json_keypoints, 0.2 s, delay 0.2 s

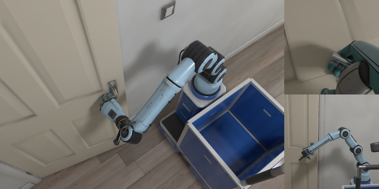R 368 631 922, 57 -39 -73, 81 43 40, 43, tips 17 27 148, 25 91 150, 5 85 149, -16 87 145, -33 88 130. Camera -151 809 2071, 37 -27 -89, -58 -82 1
{"arm": {"points": [299.7, 678.0, 1008.9, 342.1, 617.6, 909.2, 393.0, 644.5, 934.4], "thumb": [17.4, 27.5, 147.7], "index": [25.5, 91.4, 150.0], "middle": [5.0, 84.9, 149.0], "ring": [-15.5, 86.5, 145.1], "little": [-32.8, 87.9, 129.9]}}

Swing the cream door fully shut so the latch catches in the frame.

{"arm": {"points": [379.3, 652.1, 993.7, 435.4, 587.4, 906.2, 472.9, 611.8, 925.8], "thumb": [17.5, 27.0, 147.7], "index": [24.3, 81.6, 149.1], "middle": [5.0, 85.1, 149.1], "ring": [-15.6, 86.4, 144.3], "little": [-32.9, 88.0, 129.9]}}
